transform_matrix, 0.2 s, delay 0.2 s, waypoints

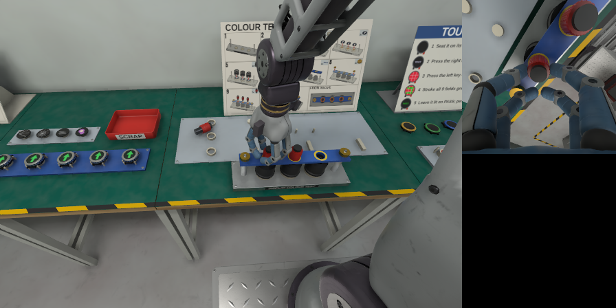R 638 72 120, 0 0 -100, -79 -61 0, 27, tips 18 -21 147, 18 21 147, -18 10 143, -18 -9 143. Base. Head -4 51. Camera 298 185 546, 63 -4 -78, -7 -100 0
matrix: 0.610 -0.792 -0.002 0.638 -0.792 -0.610 -0.003 0.072 0.001 0.003 -1.000 0.120; gripper: 0.027; thumb: 0.018 -0.021 0.147; index: 0.018 0.021 0.147; middle: -0.018 0.010 0.143; ring: -0.018 -0.009 0.143
base: 0.000 0.000 0.000
head: -0.066 0.887

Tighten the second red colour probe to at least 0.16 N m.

matrix: 0.860 -0.511 -0.001 0.635 -0.511 -0.860 -0.003 0.066 0.001 0.004 -1.000 0.120; gripper: 0.030; thumb: 0.018 -0.024 0.147; index: 0.018 0.024 0.147; middle: -0.018 0.015 0.144; ring: -0.018 -0.014 0.144
